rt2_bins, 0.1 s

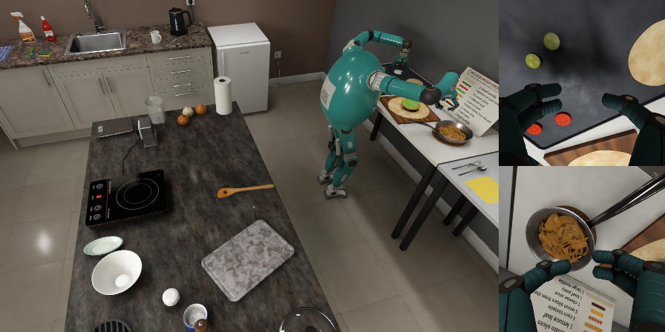R 409 -377 1051, 20 -6 -98, -61 77 -17, 26, tips 0 -22 129, 12 21 131, -12 21 131. L 482 295 947, 0 -1 -100, 88 -47 1, 50, tips 0 34 131, 12 -33 132, -12 -33 132. Base. Camera -1049 -1829 2151, 11 71 -69, 99 -16 0

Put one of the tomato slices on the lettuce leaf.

0 128 128 128 128 128 128 203 128 128 128 128 128 128 128 128 128 131 148 126 128 128 132 154 128 128 128 128 128 128 128 128 128 128 128 128
